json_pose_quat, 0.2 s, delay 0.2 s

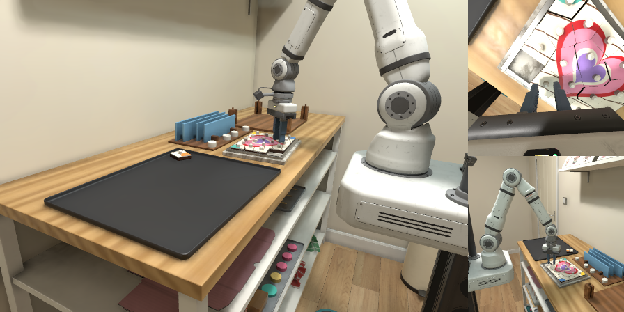R 416 -121 943, 0 1 -100, 76 -65 0, 26. Base. Camera 107 847 1200, 42 -85 -31, -89 -45 4
{"arm": {"position": [0.416, -0.121, 0.943], "rotation": [0.002, -0.907, -0.420, -0.002], "gripper": 0.026}, "base": [0.000, 0.000, 0.000]}

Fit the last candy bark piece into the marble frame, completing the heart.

{"arm": {"position": [0.466, -0.079, 0.954], "rotation": [0.002, -0.912, -0.409, -0.002]}}
